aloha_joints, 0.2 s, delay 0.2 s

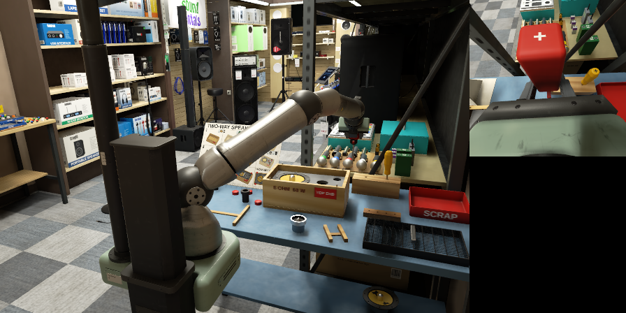R joints 47 59 41 57 -9 28 -33, 804 -322 266, 77 4 -63, 5 -100 0, 42. Torso joints 547. Base. Camera -688 -463 655, 86 40 -31, 40 -91 -4
[0.823, 1.023, 0.712, 0.996, -0.157, 0.481, -0.582, 0.38, 0.547, 0.000, 0.000, 0.000]

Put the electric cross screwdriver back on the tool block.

[0.709, 1.174, 0.577, 0.783, -0.168, 0.401, -0.466, 0.29, 0.548, 0.000, 0.000, 0.000]
